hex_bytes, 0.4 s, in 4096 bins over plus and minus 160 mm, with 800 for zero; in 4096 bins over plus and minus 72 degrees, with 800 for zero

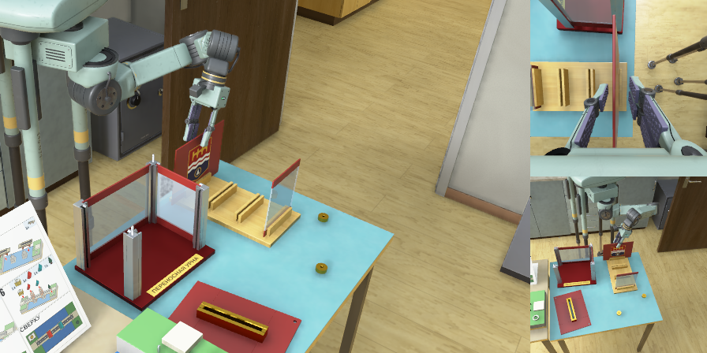R -85 856 1483, -18 94 -29, -86 -1 51, 34. Base. Camera 1795, 6 54 84, 99 -11 0

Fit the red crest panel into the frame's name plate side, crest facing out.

7717FD98D80280C802FFF800800800
